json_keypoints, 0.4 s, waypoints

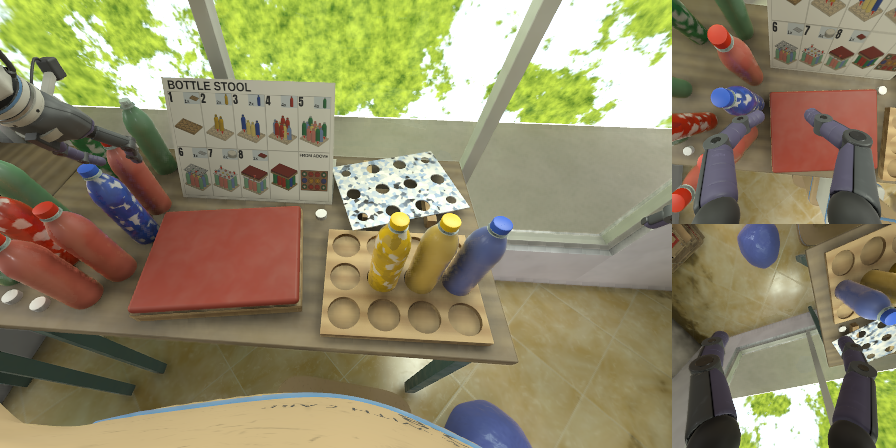R 331 -403 1127, 14 -5 -99, 29 96 0, 126, tips 0 -74 146, 0 74 147. L 410 451 1070, 43 7 -90, 22 -97 3, 47, tips 0 32 146, 0 -31 147. Base. Head 9 53. Camera 92 12 1389, 60 9 -80, 16 -99 0
{"right": {"points": [314.1, -397.6, 1246.0, 309.8, -473.0, 1127.5, 352.8, -333.3, 1127.3], "thumb": [0.0, -74.4, 146.1], "index": [0.0, 73.7, 146.7]}, "left": {"points": [359.1, 443.1, 1177.7, 417.9, 418.6, 1070.7, 403.0, 483.7, 1068.4], "thumb": [0.0, 32.2, 146.0], "index": [0.0, -31.2, 147.0]}, "base": [0.0, 0.0, 0.000], "head": [0.158, 0.921]}

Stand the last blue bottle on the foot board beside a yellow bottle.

{"right": {"points": [314.1, -397.2, 1246.2, 309.8, -472.6, 1127.7, 352.8, -333.0, 1127.4], "index": [0.0, 73.6, 146.8]}, "left": {"points": [362.6, 522.9, 1172.3, 427.5, 516.8, 1066.2, 398.9, 576.9, 1066.1], "thumb": [0.0, 32.4, 146.0], "index": [0.0, -31.4, 147.0]}, "base": [0.2, 0.0, 0.000]}
